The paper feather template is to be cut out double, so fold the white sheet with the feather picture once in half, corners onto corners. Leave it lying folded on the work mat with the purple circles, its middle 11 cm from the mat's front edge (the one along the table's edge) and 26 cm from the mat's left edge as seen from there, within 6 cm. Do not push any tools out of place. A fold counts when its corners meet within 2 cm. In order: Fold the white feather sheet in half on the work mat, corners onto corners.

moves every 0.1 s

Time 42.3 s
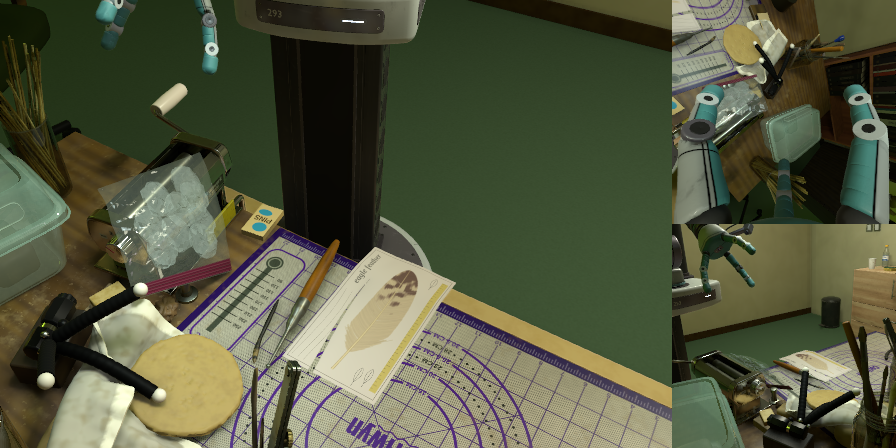C544 R452581399472568433409459496119t500431623i559534623m441534623e482500472

R499501500t500501500i499500500m501500500
R503504499501498500500t500503501i496498502m504498502
R510509498502495501500t500509503i489494504m511494504
R519516497504491502500t500503501i496498501m504498501
R528522495505486503500t500506501i491495502m509495502
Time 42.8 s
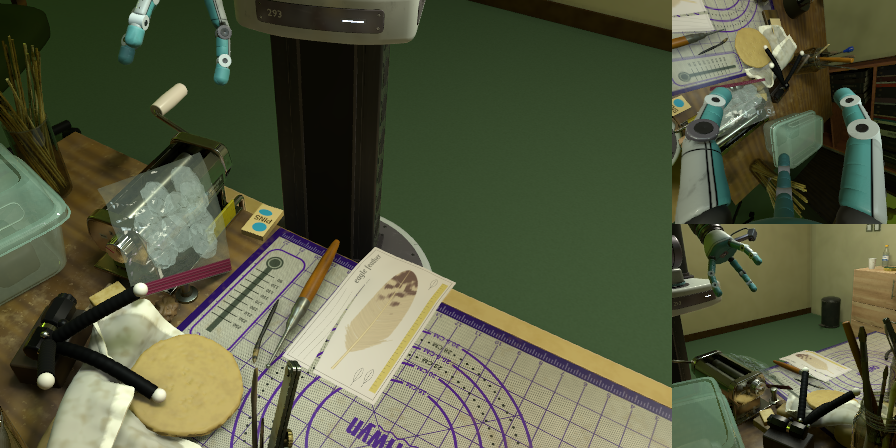C544 R457586398477571433411457485109t500437625i552530626m448530626e482501470

R537528493507483504500t500509501i487493502m513493502
R543531492508480504500t500495498i506504497m494504497
R545533492508479505500
R546533492507478505500
R547533492507478505500t500497499
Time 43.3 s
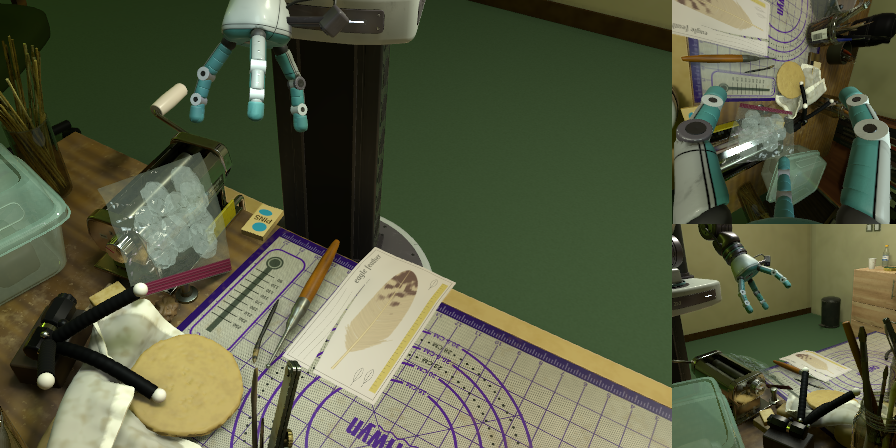C544 R480602394494578438428454449118t500433623i556533623m444533623e485506456

R547533492507478505500
R547533492506478506500
R547533492506477506500
R548533492506477506500
R548533493506478506500
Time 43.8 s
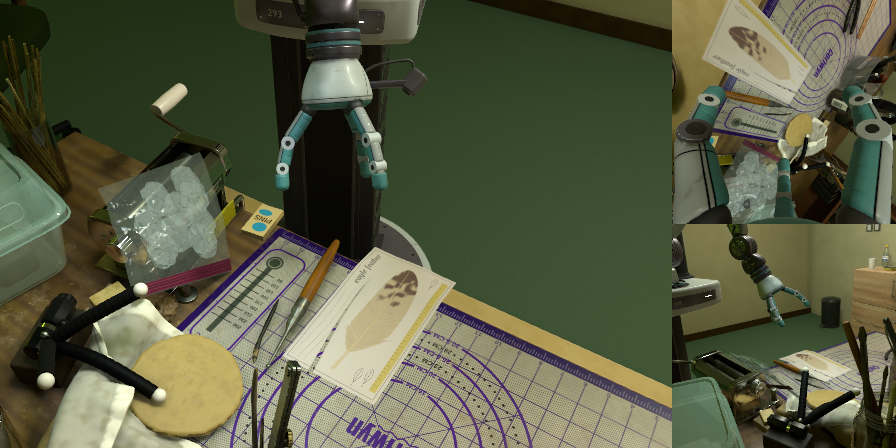C544 R504619389508585448461455420119t500433623i557533623m443533623e495517440

R547533493505478506500
R547532493505477507500
R544530493504478507500
R540528494503481506500
R532522496503485504500
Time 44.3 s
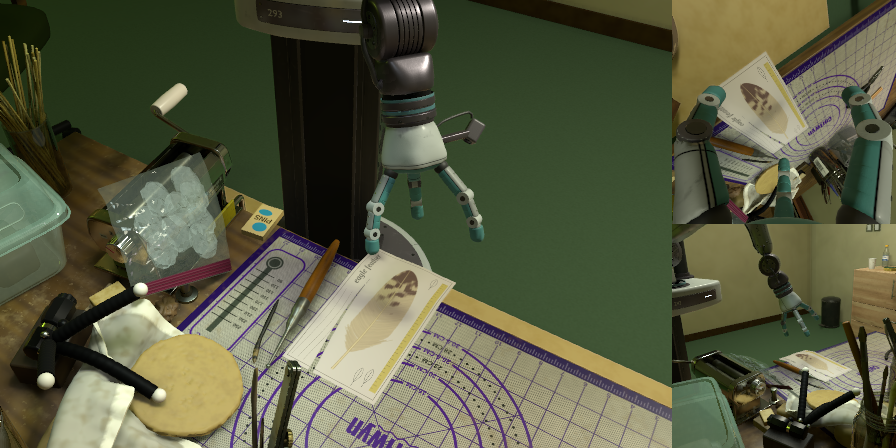C544 R526635386514591460499460408119t500433623i557533623m443533623e509531431

R523515498502489503500
R513509500501494502500
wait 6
R498501500
hold
hold
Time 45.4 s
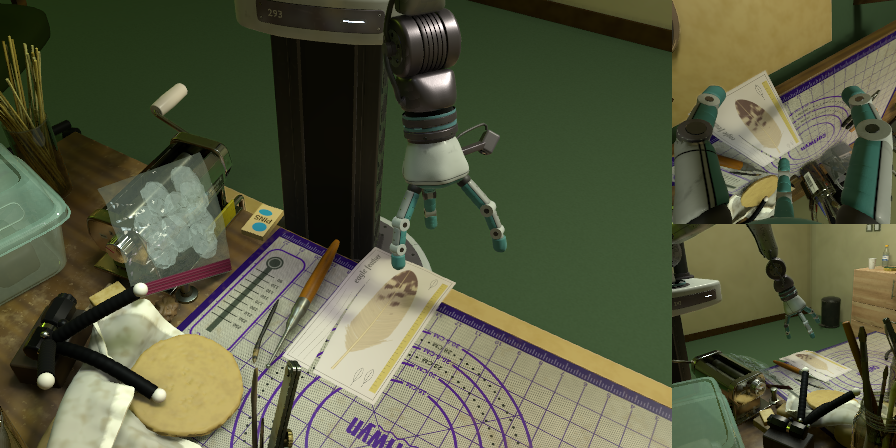C544 R531638385515591462507461408119t500433623i557533623m443533623e513535429

R499502500
R499508501500499500500
R498515502500498501500
R497522502501498501500
R497525502501498501500
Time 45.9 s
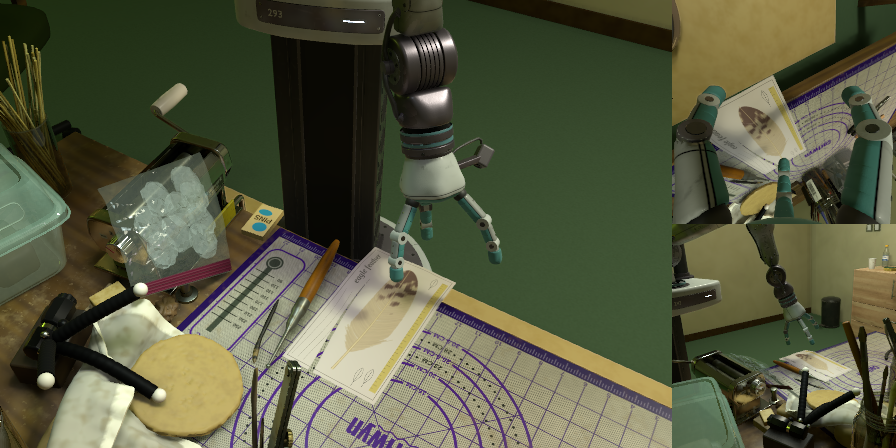C544 R530645386514592464509462408119t500433623i557533623m443533623e513540427

R497527501
R497526499
R496521495500500500500
R494515493500500501500
R493509491
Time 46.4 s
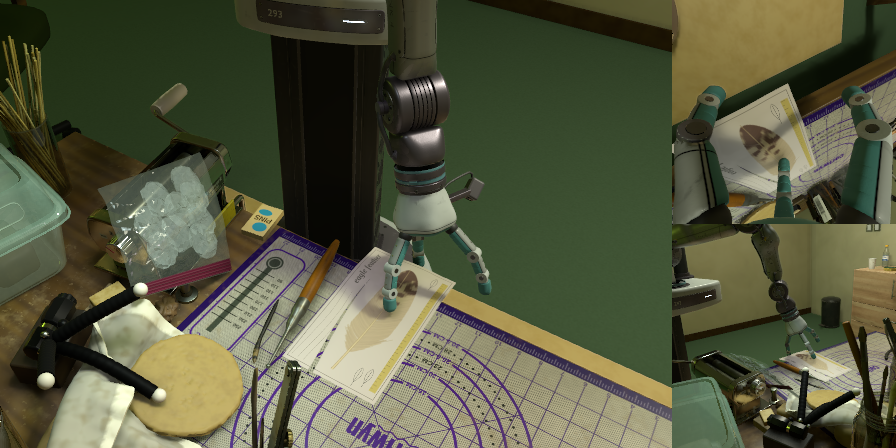C544 R528656384513592464511463408119t500433623i557533623m443533623e514550423

R493504491499500501500
R493501491
R494500492
R496500495
hold
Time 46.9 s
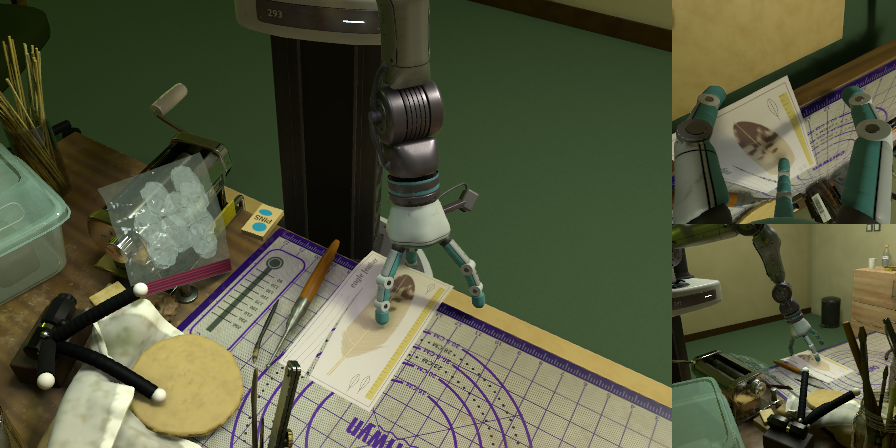C544 R526656380512592463511462408119t500433623i557533623m443533623e512552422

hold
hold
R498497501t500512500i489494500m511494500
R498493502t500513500
R498491502501500500500t500511500i490494500m510494500
R498490502t500506500i490494500m510494500
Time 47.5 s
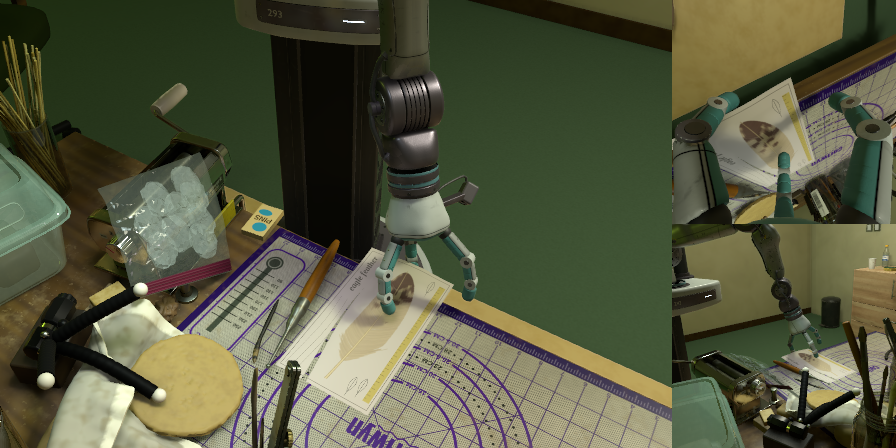C544 R526653380512592464511462408093t500446623i546527623m454527623e511549422

R498490502t500504500i490494500m510494500
R498491502t500504500i490494500m510494500
R498491502501500500500t500506500i490494500m510494500
R497491502t500508500i490494500m510494500
R496494501502503500500t500509500i490494500m510494500
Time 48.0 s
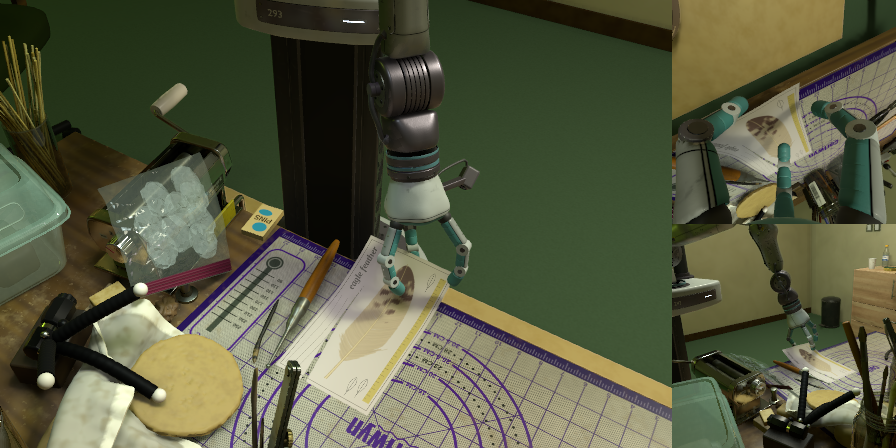C544 R525648381512593465511464407063t500456624i531518623m469518623e511544424

R495497500504505500500t500509500i489494500m511494500
R495498498505506499500t500510500i489494500m511494500
R494498499505507499500t500512500i495497500m505497500
R494499500505507499500t500512500i496498500m504498500
R495499500505507499500i498499499m502499499
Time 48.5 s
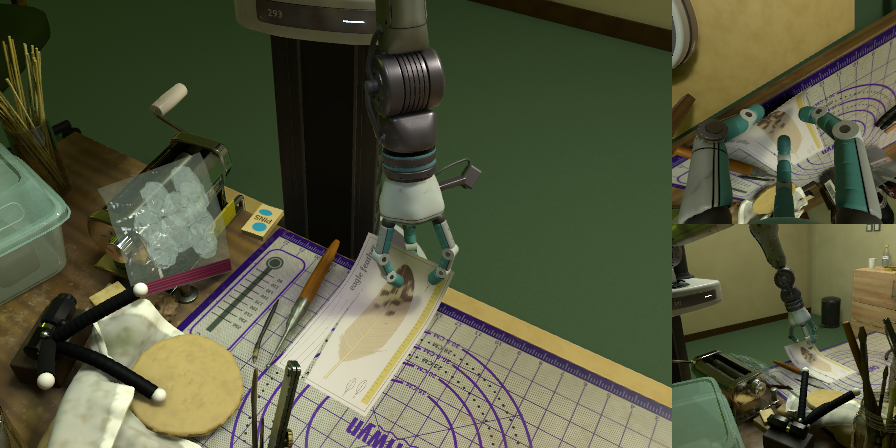C544 R522647381509596472499472404036t500472624i520512623m480512623e509543424

R495498500504507499500t500508497i486492495m514492495
R495498500504507500500t500505500i499499500m501499500
R495499500505506500500t500508498i492495497m508495497
R495500499505506500500t500501501i505503502m495503502
R495501499504506500500
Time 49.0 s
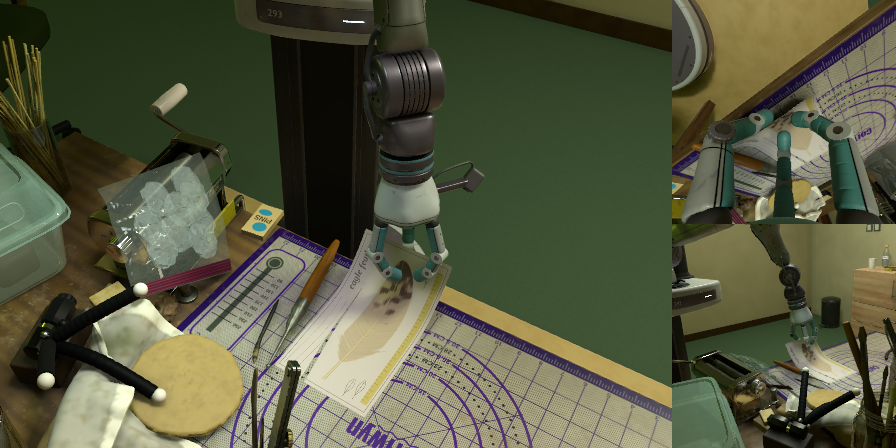C544 R520646381506598479487480403022t500480622i515508622m485508622e508543424

R496501500504505500500
R496500500504505500500
R496500500504506500500
R496500500504506500500
R496500500504505500500
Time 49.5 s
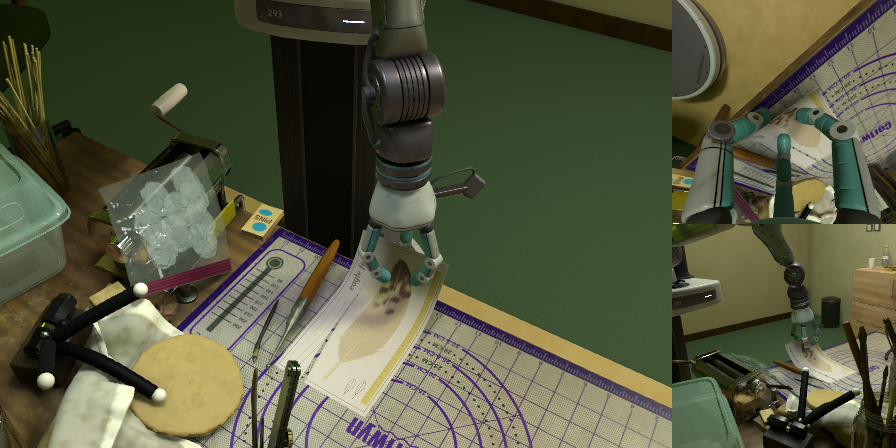C544 R519646381504599486477487403029t500479623i518511623m482511623e507545423

R497500500505503501500
R498500500505501501500
R499500501504500501500
R499501501504500501500
R499501501504500501500
